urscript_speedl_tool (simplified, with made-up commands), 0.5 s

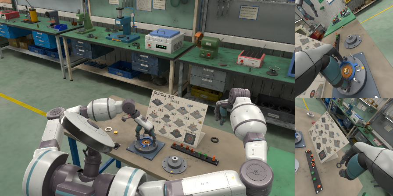R 427 829 1186, 0 100 -1, -10 1 99, 21, tips 22 37 154, 34 79 155, 9 79 155. L -11 1033 1265, 1 100 -1, -96 1 28, 55, tips 21 -8 153, 21 -111 154, 8 -56 79. Base. Camera 1104, 0 50 87, 100 0 0

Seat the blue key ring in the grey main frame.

right: speedl(in_tool([0.000, 0.000, 0.000, 0.00, 0.00, 0.00]), a=5)
right: rq_move(210)
right: set_thumb([0.000, 0.000, 0.000])
right: set_index([0.000, 0.000, 0.000])
right: set_middle([0.000, 0.000, 0.000])
left: speedl(in_tool([0.000, 0.000, -0.020, 0.00, 0.00, 0.00]), a=5)
left: rq_move(123)
left: set_thumb([0.000, 0.013, 0.000])
left: set_index([-0.001, -0.013, 0.000])
left: set_middle([0.000, 0.000, 0.000])
set_base([0.000, 0.000, 0.000])
